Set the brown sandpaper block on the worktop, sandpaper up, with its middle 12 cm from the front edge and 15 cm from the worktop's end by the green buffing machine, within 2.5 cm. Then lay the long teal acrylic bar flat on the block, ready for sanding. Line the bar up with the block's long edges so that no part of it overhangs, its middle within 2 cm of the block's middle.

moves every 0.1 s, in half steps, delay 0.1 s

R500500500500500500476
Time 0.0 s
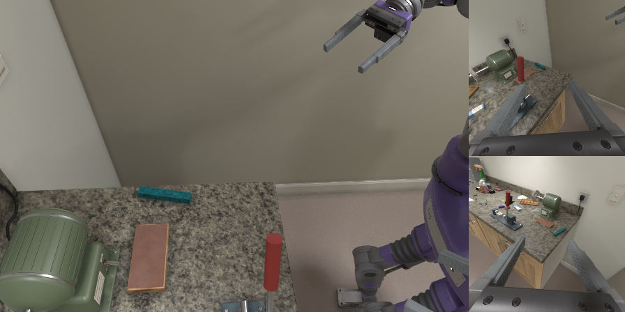C549 R554593397426537445440499580080e688567375 L557598289435536567573505568080e661561329

R491504495505498504500
R478510489512496508500
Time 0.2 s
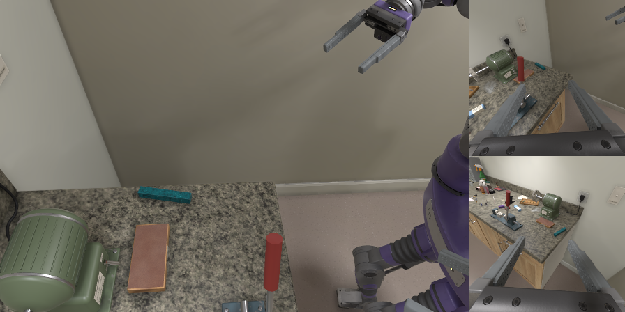C549 R554593397425537445440497580080e688567376 L557598289435536567573505568080e661561329

R463516483522492511500
R453522477529490515500
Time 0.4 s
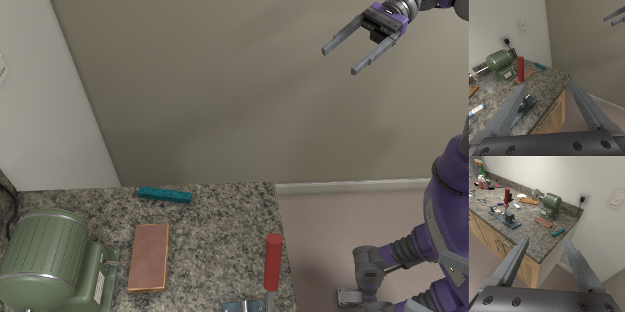C549 R550595395425538446438489578056e688566379 L557598289435536567573505568080e661561329

R447524474533490516500
R447524474535490517500
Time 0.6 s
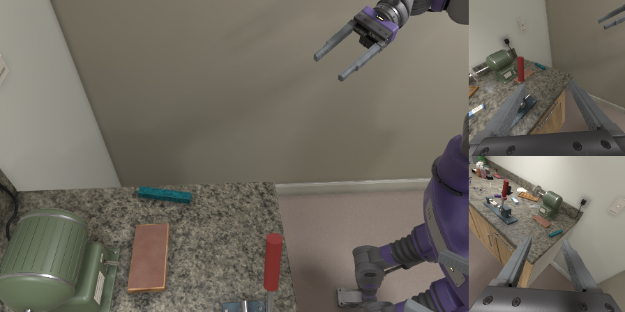C549 R544597393425540447436476573056e686565384 L557598289435536567573505568080e661561329

R447524474535488517500
R446524473533486516500
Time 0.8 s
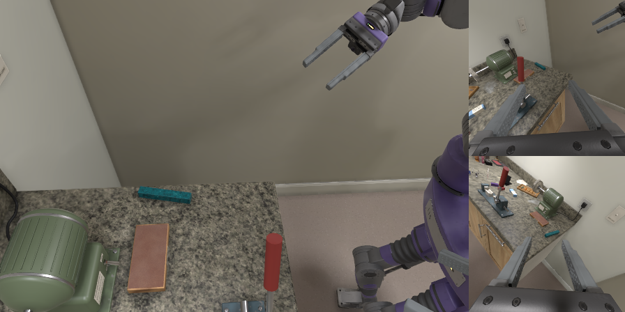C549 R539600390425542449435463566056e684563388 L557598289435536567573505568080e661561329

R446526473533486516500
R446526473533488516500
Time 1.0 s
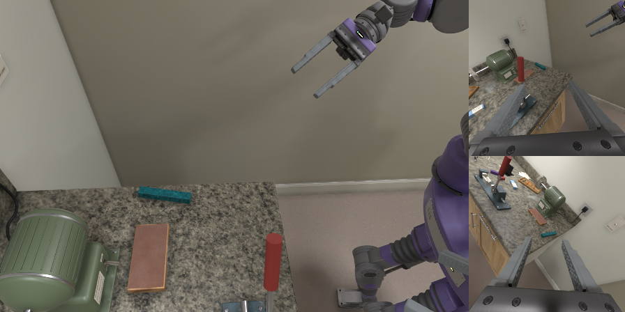C549 R532603387425544450434452557056e679562392 L557598289435536567573505568080e661561329

R447524474533488514500
R447524474535486515500
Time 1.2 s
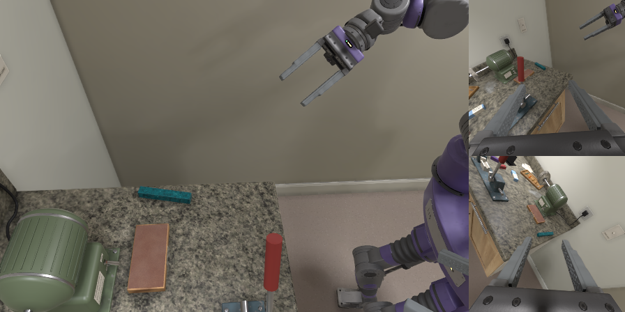C549 R527605384425546453434442548056e675561395 L557598289435536567573505568080e661561329

R447524474535486515500
R446524473533486514500
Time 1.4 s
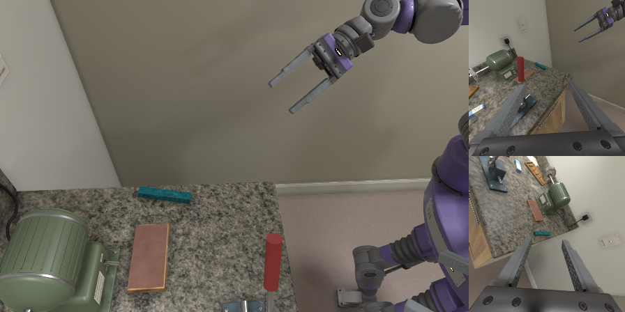C549 R521608381425548455436432536056e670560397 L557598289435536567573505568080e661561329

R446524473531484514500
R447524474534484512500
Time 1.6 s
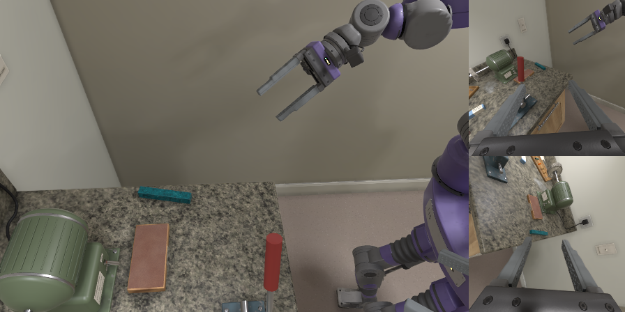C549 R515610378425549456438426524056e664560399 L557598289435536567573505568080e661561329

R447526474534484512500
R447524474534484512500
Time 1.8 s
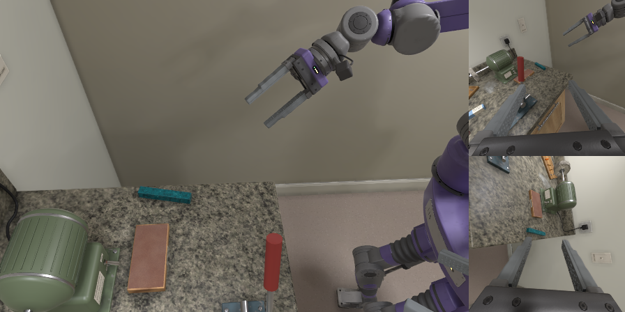C549 R509613375425551458440421510056e658560399 L557598289435536567573505568080e661561329

R445524475534484512500
R446524473532484512500
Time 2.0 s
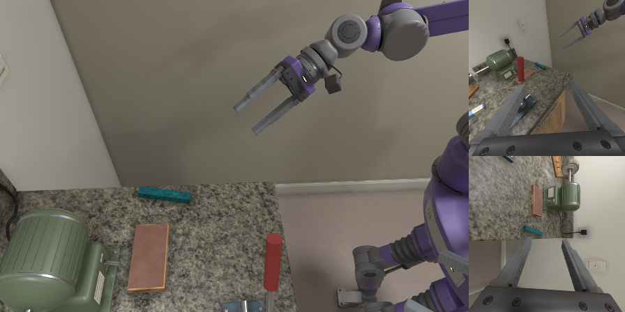C549 R502616372425554461445417493056e652560400 L557598289435536567573505568080e661561329

R447524474532484512500
R447524474534482512500
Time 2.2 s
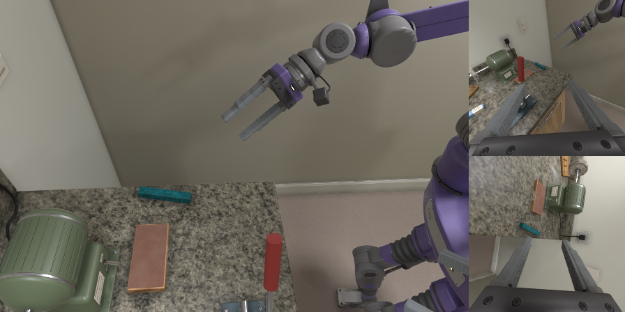C549 R497618370425555462448417483056e646561399 L557598289435536567573505568080e661561329

R447524474534482510500
R446526473533482510500
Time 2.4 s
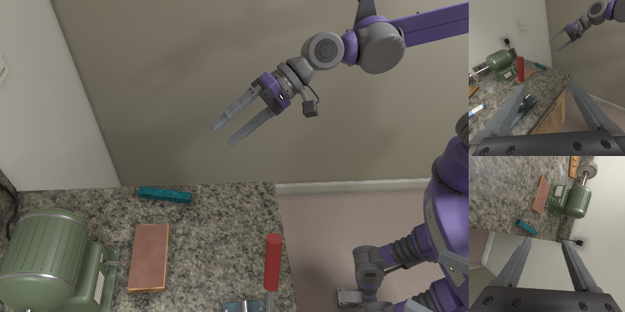C549 R492621367426556464453418469056e639563399 L557598289435536567573505568080e661561329

R446524473533482510500
R447524475533482510500
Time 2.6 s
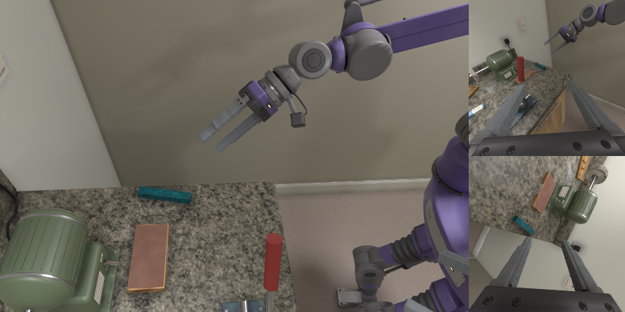C549 R486624364426558466458421456056e633565398 L557598289435536567573505568080e661561329

R447524474533482510500
R446524473533482510500
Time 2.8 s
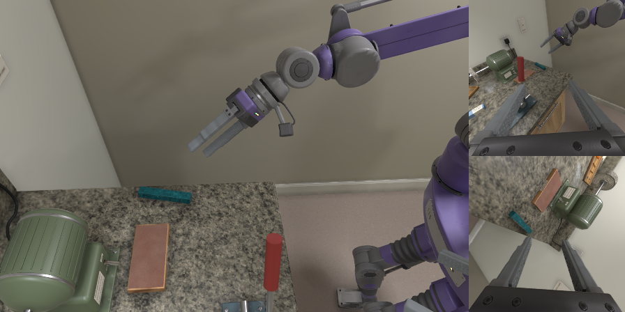C549 R480626362426559468464425444056e627567396 L557598289435536567573505568080e661561329

R446524473533480508500
R447524474533480508500
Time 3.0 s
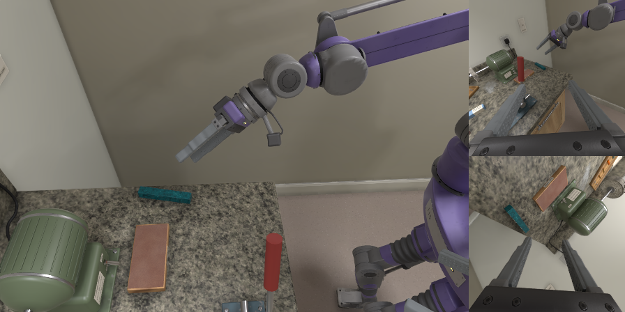C549 R474629359427561470471432432056e621570395 L557598289435536567573505568080e661561329

R447524474533480508500
R447524474533480508500
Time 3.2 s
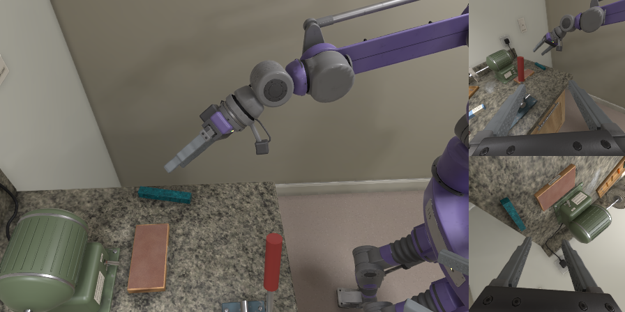C549 R468632356427562472479440423056e615574393 L557598289435536567573505568080e661561329

R447526474531480507500
R447526475532480505500
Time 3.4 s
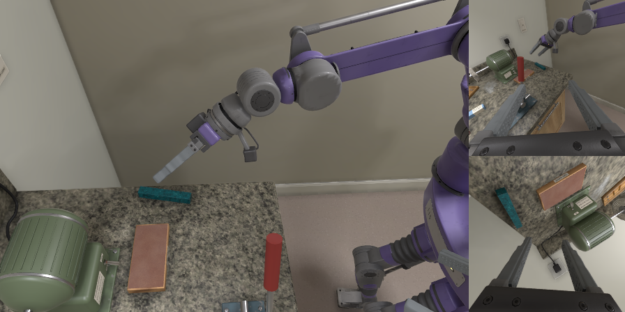C549 R461635353428564475488452413056e609578391 L557598289435536567573505568080e661561329

R447528475534478506500
R447530474534478506500
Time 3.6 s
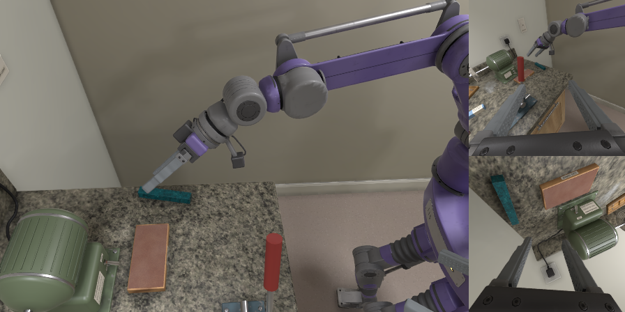C549 R457637351428566477494461408056e603584388 L557598289435536567573505568080e661561329

R449532474531478507500
R453536477532478505500
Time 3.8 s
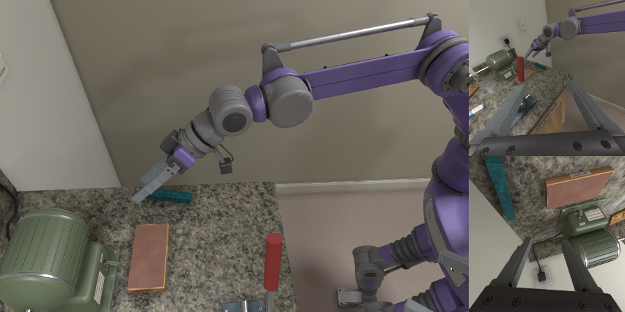C549 R451641348429567479503472404056e597591386 L557598289435536567573505568080e661561329

R458542481532478505500
R461548484530478505500
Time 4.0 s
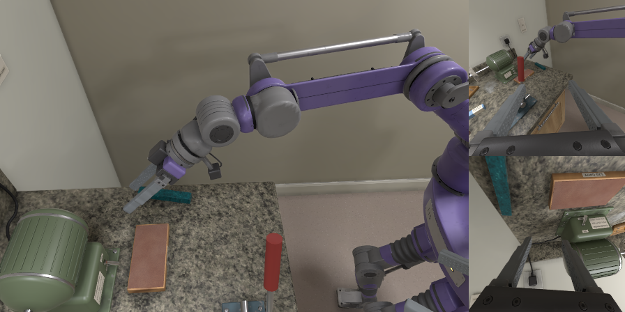C549 R447645346429568481511484402056e592598383 L557598289435536567573505568080e661561329

R472546489526482504500
R483540495522486503500
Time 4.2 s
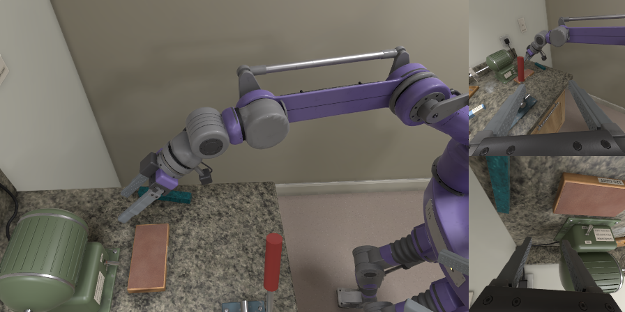C549 R443650344430569483518494402056e588605382 L557598289435536567573505568080e661561329

R492526498514490502500
hold
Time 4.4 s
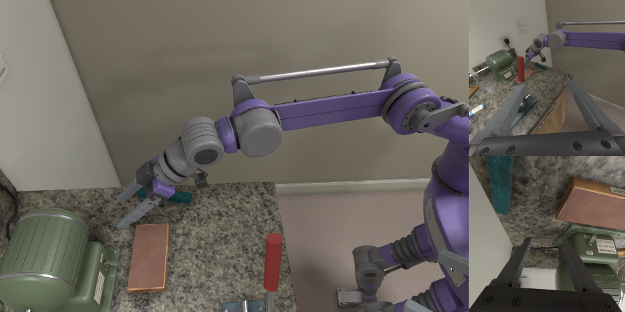C549 R442653344430570484523500403056e587608381 L557598289435536567573505568080e661561329

hold
R499502502
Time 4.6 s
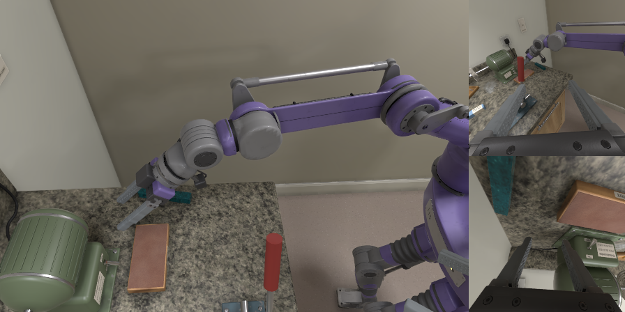C549 R442654344430569484523500403056e587608381 L557598289435536567573505568080e661561329

R499520502
R498536501
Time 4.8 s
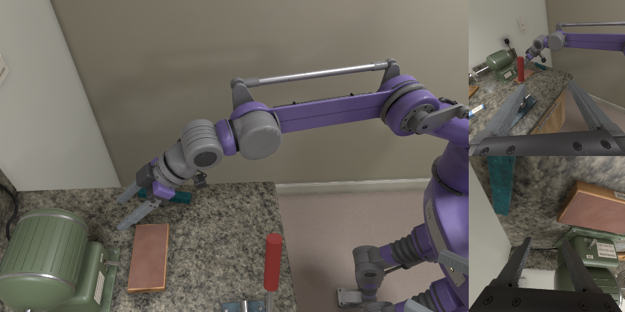C549 R442655344430569484523500403056e586608381 L557598289435536567573505568080e661561329

R496538499
R496530499
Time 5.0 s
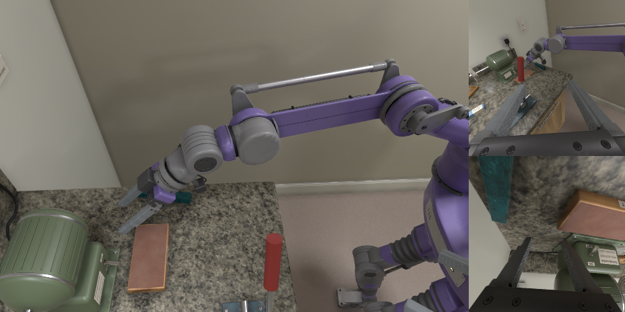C549 R442659344430569484523500403056e586609381 L557598289435536567573505568080e661561329

R496522499
R498516499
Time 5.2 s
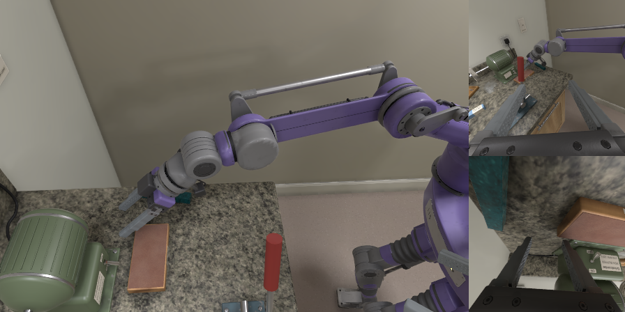C549 R441662344430569484523500403056e586610381 L557598289435536567573505568080e661561329

R504508501
R514502502501500498500
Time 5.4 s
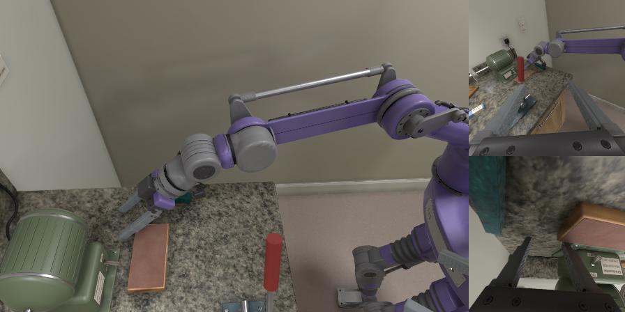C549 R441663344430569484523500403056e586610381 L557598289435536567573505568080e661561329

R532500504502498494500
R547500504503496490500
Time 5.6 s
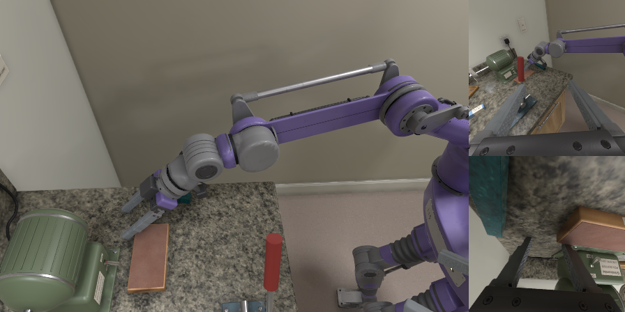C549 R444663345431571484523500403056e587606381 L557598289435536567573505568080e661561329

R561500504505494485500
R570502503503492482500
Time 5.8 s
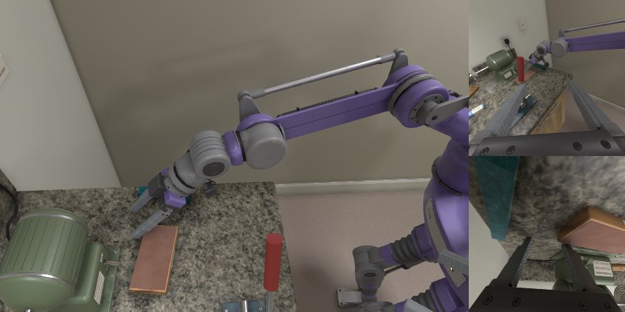C549 R451663345435574483525500403056e591600382 L557598289435536567573505568080e661561329

R573502501504492480500
R571502499505494483500
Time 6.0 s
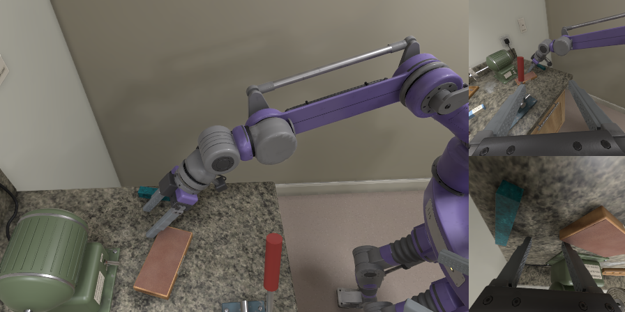C549 R459663345441578482528500404056e594595383 L557598289435536567573505568080e661561329

R568502496507494483500
R561502493507494485500
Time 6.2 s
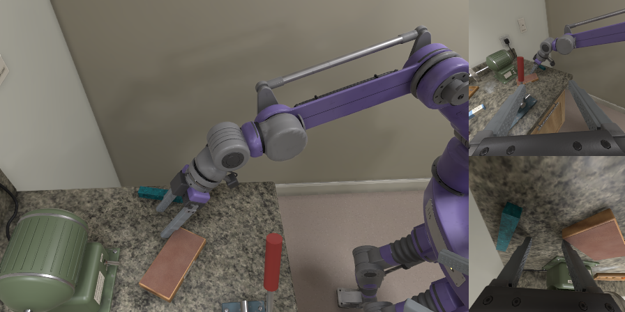C549 R466663345445582483530500405056e598590384 L557598289435536567573505568080e661561329

R544502494503494489500
R528500496502496492500
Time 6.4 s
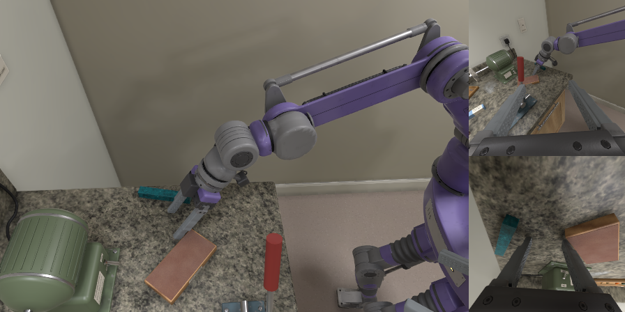C549 R471663344449584483532500405056e600588384 L557598289435536567573505568080e661561329

R513488498502498494500
R502476499
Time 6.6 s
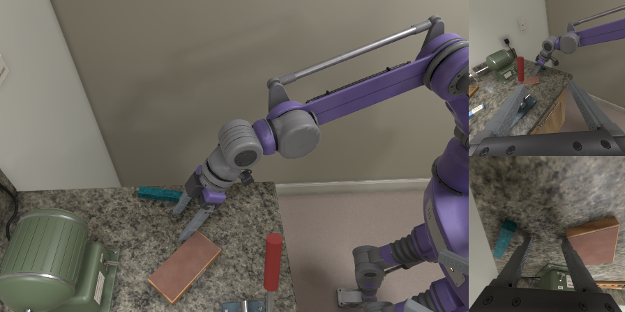C549 R473662344451586483533500405056e601587384 L557598289435536567573505568080e661561329

R492468498
R489468497
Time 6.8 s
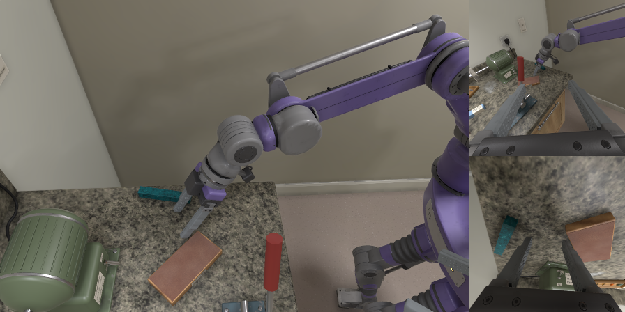C549 R472659343452586483533500406056e601587384 L557598289435536567573505568080e661561329

R490480497
hold
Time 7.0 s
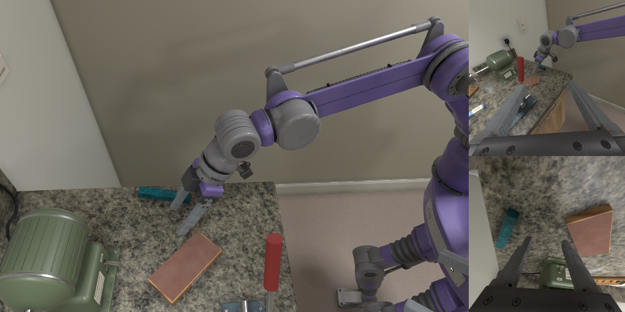C549 R471657343452586483533500406056e600588384 L557598289435536567573505568080e661561329

hold
hold
R505498489500492500524
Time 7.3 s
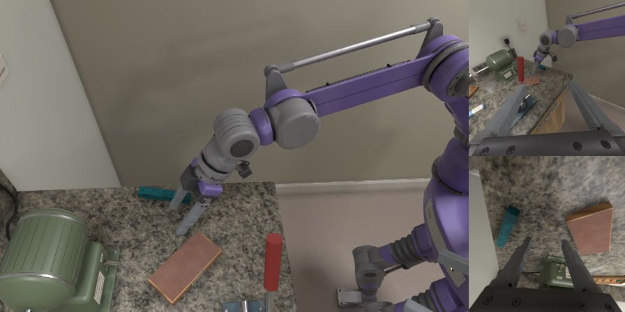C549 R471657343452586483533500406056e600588384 L557598289435536567573505568080e661561329

R510496474501484498500
R517494459503476497500
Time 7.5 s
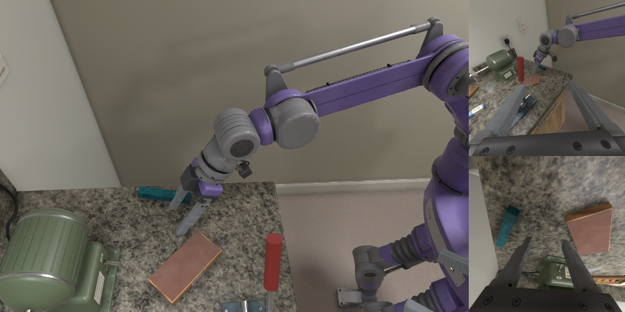C549 R472656342452586481536500407056e600588383 L557598289435536567573505568080e661561329

R522494448503468497500
R524494442503464497500
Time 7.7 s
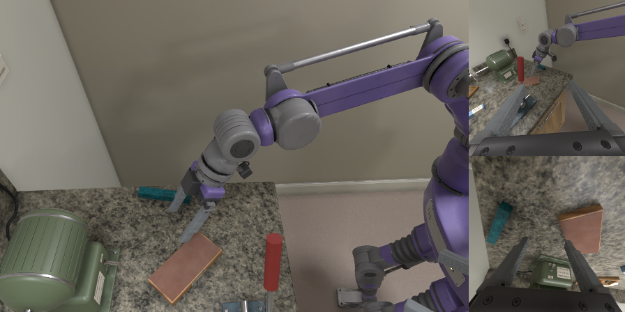C549 R474656337456587478545501411080e600588382 L557598289435536567573505568080e661561329

R524496442501464498500
R521502444501464498500
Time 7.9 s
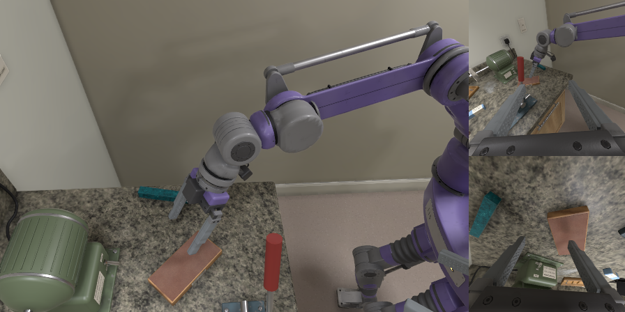C549 R476655331460588473557501418080e599590381 L557598289435536567573505568080e661561329

R518510449501464498500
R510518466498472499500
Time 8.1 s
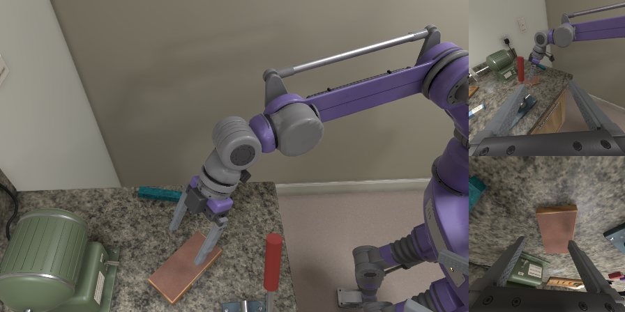C549 R478655325464588468567501426080e598592379 L557598289435536567573505568080e661561329

R501524484498480499500
R495528494
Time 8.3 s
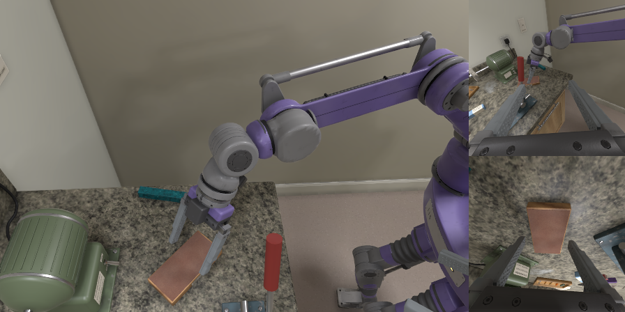C549 R479658322468588465574500433080e596593379 L557598289435536567573505568080e661561329

R495528494500496500500
R497522495
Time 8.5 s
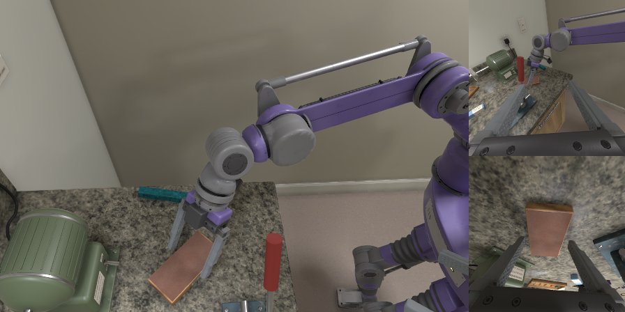C549 R479661321469588464576500435080e595595379 L557598289435536567573505568080e661561329

R499514498
R498508499
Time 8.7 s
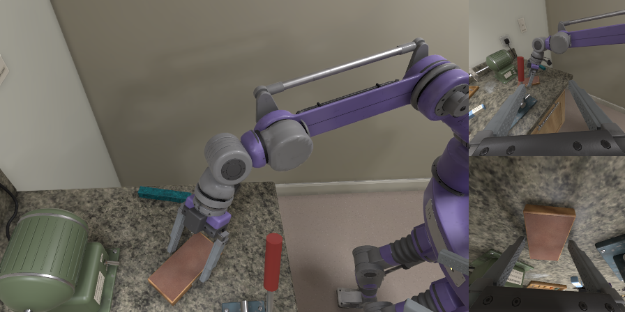C549 R478663320469588463576500435080e595595378 L557598289435536567573505568080e661561329

hold
R500500500
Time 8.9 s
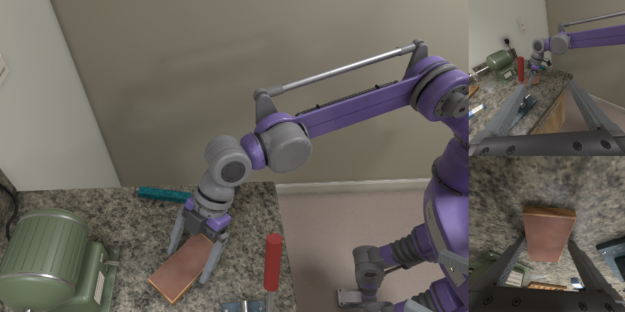C549 R478664320469588463576500435080e595596378 L557598289435536567573505568080e661561329

hold
R500500500500500500460
R500500500500500500460
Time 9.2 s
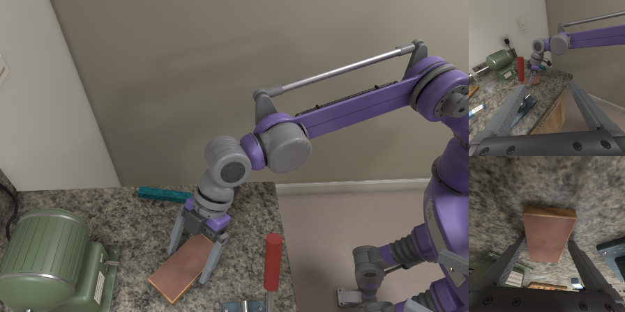C549 R478663320469588463576500435080e595596378 L557598289435536567573505568080e661561329

R500500500500500500460
R500500500500500500490
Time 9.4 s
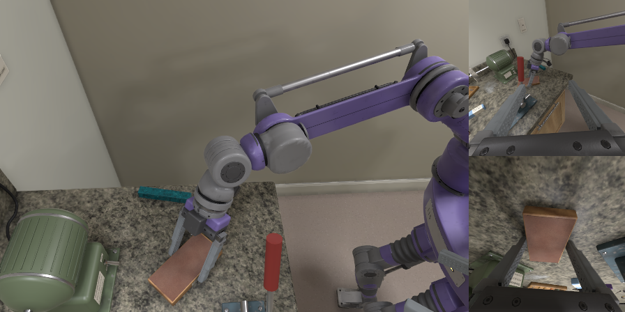C549 R478664320469588463576500435070e595596378 L557598289435536567573505568080e661561329

R500496500500500500490
R503484503500504500490
